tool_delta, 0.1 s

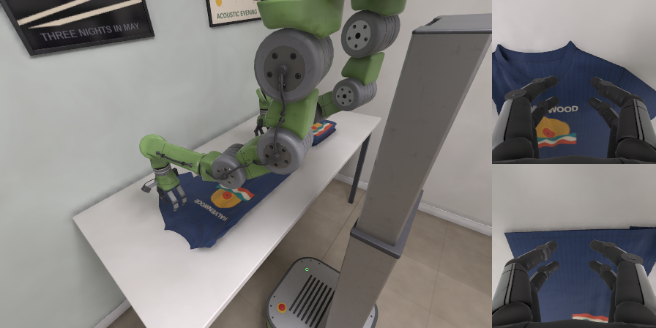R 62 603 1097, -1 100 1, 75 1 -66, 49, tips 19 -32 147, 18 33 147, -18 33 147, -18 -33 147. L -333 603 647, -1 100 1, -75 -2 66, 49, tips 19 33 146, 18 -33 147, -18 -33 146, -18 33 146. Base. Camera 694, -5 57 82, 100 8 0

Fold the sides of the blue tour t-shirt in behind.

R499469507500500500499t500500500m500500500r500500500 L500532509500500500499t500500500i500500500m500500500r500500500 B500500500
